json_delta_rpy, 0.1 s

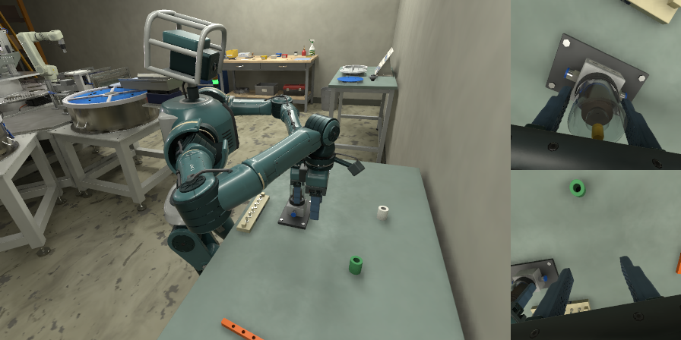R 361 -380 219, 0 0 -100, -37 -93 0, 62. L 363 -134 88, 0 1 -100, 23 97 1, 64. Base. Camera 194 -926 645, 3 87 -49, 100 -6 -5

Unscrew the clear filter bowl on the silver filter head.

{"left": {"rotation": {"roll": 0.2, "pitch": 0.1, "yaw": -7.1}}}
